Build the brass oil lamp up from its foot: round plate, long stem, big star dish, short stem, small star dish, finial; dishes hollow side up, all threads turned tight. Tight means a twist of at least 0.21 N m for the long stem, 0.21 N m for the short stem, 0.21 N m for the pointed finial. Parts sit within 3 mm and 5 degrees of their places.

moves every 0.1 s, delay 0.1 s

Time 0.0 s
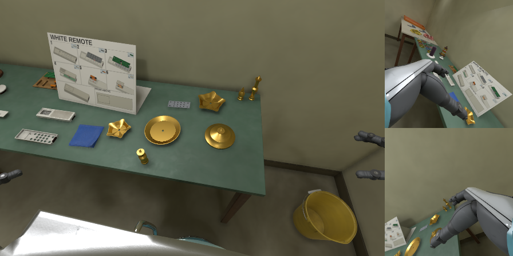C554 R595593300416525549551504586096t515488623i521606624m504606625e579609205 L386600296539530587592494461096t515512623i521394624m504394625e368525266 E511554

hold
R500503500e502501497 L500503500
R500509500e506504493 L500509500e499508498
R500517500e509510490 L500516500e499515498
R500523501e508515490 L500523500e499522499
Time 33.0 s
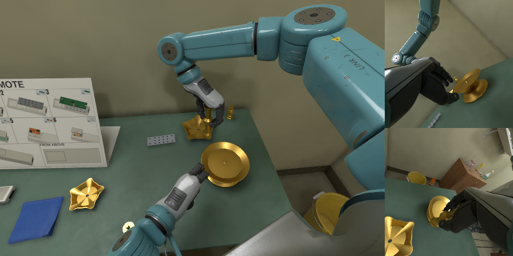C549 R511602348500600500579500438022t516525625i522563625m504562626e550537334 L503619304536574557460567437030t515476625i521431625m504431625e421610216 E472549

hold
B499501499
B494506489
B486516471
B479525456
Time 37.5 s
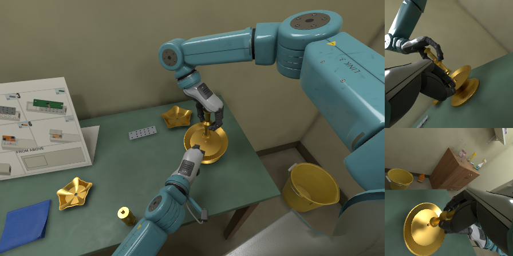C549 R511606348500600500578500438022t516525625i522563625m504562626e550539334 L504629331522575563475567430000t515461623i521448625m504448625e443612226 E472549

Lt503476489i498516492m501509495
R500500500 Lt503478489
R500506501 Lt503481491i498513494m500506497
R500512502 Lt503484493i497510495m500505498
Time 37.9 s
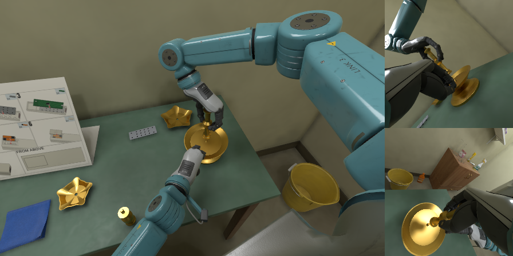C549 R511606348500600500578500438022t516525625i522563625m504562626e550539334 L504629331522575563475567430000t515456621i524452623m505451623e443612226 E472549

R499512501 Lt502490496i496505498m500503499
R499509501 Lt502497500i495500500m500502499
R500505500 Lt501502502i497499501m500501500
R500502500 Li498502499
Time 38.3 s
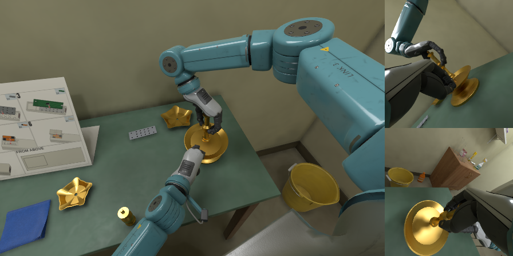C549 R511611349500600500578500438022t516525625i522563625m504562626e549542334 L504629331522575563475567430000t513453621i522450624m504450624e443612226 E472549

Lt503500500i499504498m500502499
Lt503498500i499505498m500504499
Lt503497499i499506498m500504498
Lt503500500i500504499m500503499
Lt502506501i501500500m500501499
Lm500501500
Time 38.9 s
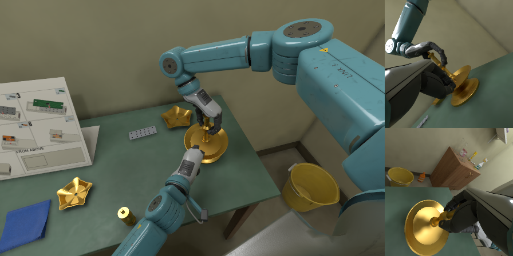C549 R511611349500600500578500438022t516525625i522563625m504562626e549543334 L504629331522575563475567430000t513454621i521450625m503450625e443612226 E472549

Li500499500m501500500
R500501500 Lm500500501
R501503501 Lt501500500i499502499m500501499
R501503501 Lt501499500
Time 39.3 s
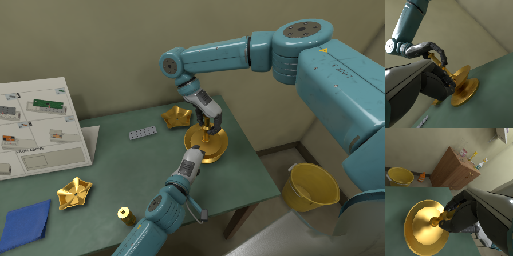C549 R511612349500600500578500438022t516525625i522563625m504562626e549543334 L504629331522575563475567430000t514458622i522449625m504450626e443612226 E472549

R500502501
R499501500
Li500503499
R500501499 Lt502498500i499504499m501502499
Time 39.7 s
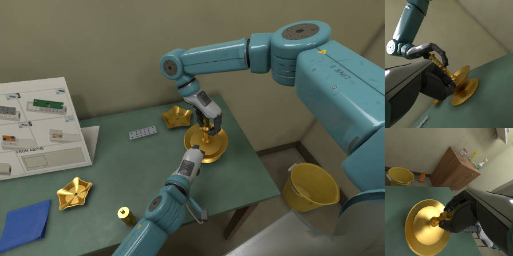C549 R511613349500600500578500438022t516525625i522563625m504562625e548543334 L504629331522575563475567430000t514457622i521449625m503449625e443612226 E472549

hold
hold
R501502500 Lt502498500
R501504500
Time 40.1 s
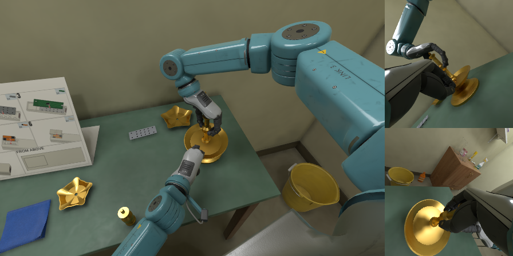C549 R511613349500600500578500438022t516525625i522563625m504562625e548543334 L504629331522575563475567430000t514458622i521449625m504449625e443612226 E472549

R500506501
R500506501
R500506500
hold
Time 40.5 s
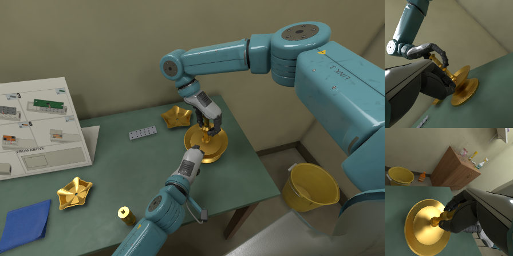C549 R511613349500600500578500438022t516525624i522562625m504562625e548544334 L504629331522574563475567430000t514458623i521449625m504449625e443612226 E472549

hold
R500498501
R500491501
R500486501e502490500
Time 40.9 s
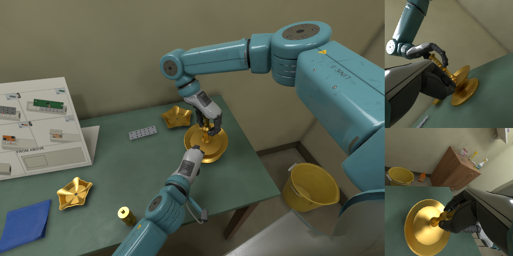C549 R511612349500600500578500438022t516525624i522562625m504562625e548544334 L504629331522575563475567430000t514458623i521449625m504450625e443612226 E472549

R500484500e502489500
R500490500e501494500
R500495500e501498500
Re500499500
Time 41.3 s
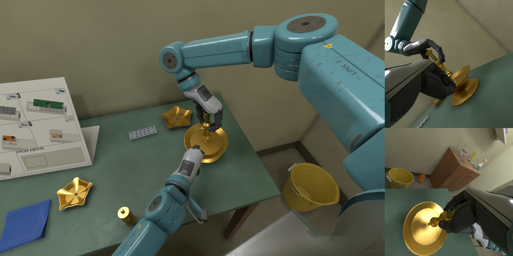C549 R511608349500600500578500438022t516525624i522562625m504562625e549541334 L504629331522575563475567430000t514458623i521449625m504450625e443612226 E472549

hold
hold
hold
R500503501
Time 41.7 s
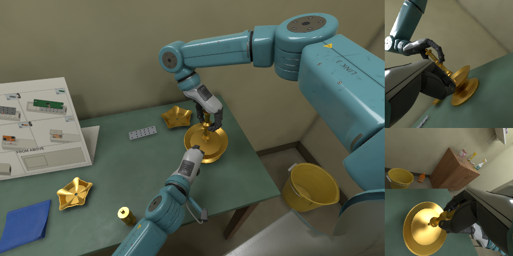C549 R511608349500600500578500438022t516525624i522562625m504562625e549540334 L504629331522575563475567430000t514458623i521449625m504450625e443612226 E472549

R500506501
R500507501
R500506500
R500504500
